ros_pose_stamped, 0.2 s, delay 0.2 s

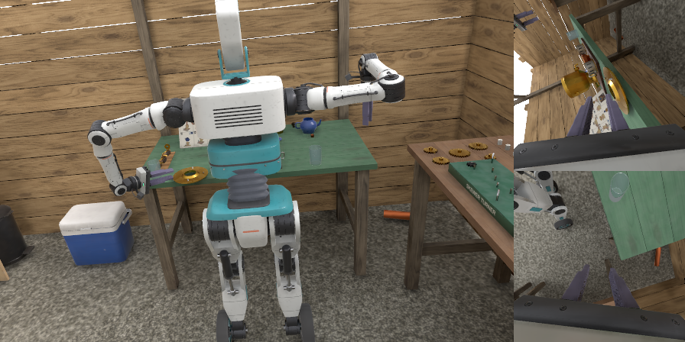R 280 -541 1006, 0 0 -100, 87 -49 0, 46. L 317 390 814, 65 -75 -15, 10 28 -95, 30. Base. Camera -1354 -99 1619, 89 4 -45, -1 -100 -10
right_pose: {position: {x: 0.2800, y: -0.5409, z: 1.0056}, orientation: {x: 0.863, y: 0.506, z: -0.001, w: 0.000}}
right_gripper: {position: 0.0458}
left_pose: {position: {x: 0.3167, y: 0.3897, z: 0.8140}, orientation: {x: -0.171, y: 0.740, z: -0.574, w: 0.306}}
left_gripper: {position: 0.0297}
base: {forward: 0.0000, left: 0.0000, turn_left: 0.000}

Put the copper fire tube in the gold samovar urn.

right_pose: {position: {x: 0.2799, y: -0.5408, z: 1.0055}, orientation: {x: 0.863, y: 0.506, z: -0.002, w: 0.000}}
left_pose: {position: {x: 0.3200, y: 0.3967, z: 0.7520}, orientation: {x: -0.296, y: 0.646, z: -0.634, w: 0.306}}
left_gripper: {position: 0.0327}
base: {forward: 0.0001, left: 0.0000, turn_left: 0.000}
